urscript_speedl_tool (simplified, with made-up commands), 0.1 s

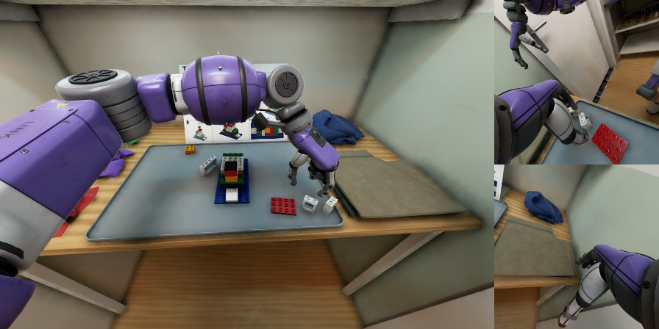R 450 203 160, 0 100 0, 48 0 88, 96, tips 15 -12 123, 21 106 124, 4 106 125, -13 107 122. L 141 284 265, -1 100 -2, -84 0 54, 31, tips 15 -14 124, 15 -79 125, 6 -43 74, -10 -41 66. Base. Head 21 39. Camera 369, 0 63 77, 100 0 0

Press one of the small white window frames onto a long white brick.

right: speedl(in_tool([0.000, 0.000, 0.000, 0.00, 0.00, 0.00]), a=5)
right: rq_move(0)
right: set_thumb([0.000, 0.000, 0.000])
right: set_index([0.000, 0.000, 0.000])
right: set_middle([0.000, 0.000, 0.000])
right: set_ring([0.000, 0.000, 0.000])
left: speedl(in_tool([-0.014, -0.034, 0.050, 0.00, -0.09, 0.09]), a=5)
left: rq_move(182)
left: set_thumb([-0.001, -0.032, -0.002])
left: set_index([0.000, 0.016, -0.002])
left: set_middle([-0.010, 0.010, -0.001])
left: set_ring([0.000, 0.000, 0.000])
set_base([0.000, 0.000, 0.00])
set_head([0.00, 0.00])
